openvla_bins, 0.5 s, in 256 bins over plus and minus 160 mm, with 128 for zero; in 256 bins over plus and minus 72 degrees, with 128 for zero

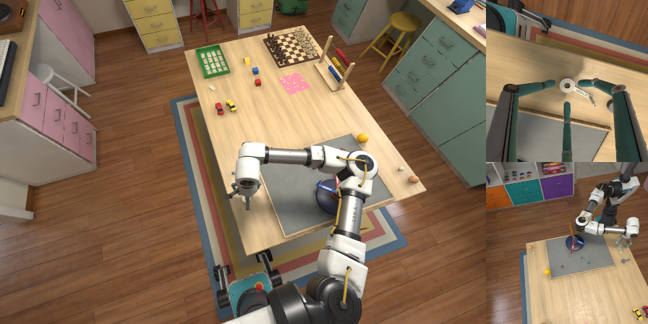R 16 157 897, 1 42 91, -6 -91 42, 54, tips 0 -33 199, 29 17 199, -29 17 200. Base. Camera 925, 0 -42 -91

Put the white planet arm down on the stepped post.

127 134 139 128 128 128 79 128 128 128 128 128 128 128 128 128 128 128 128
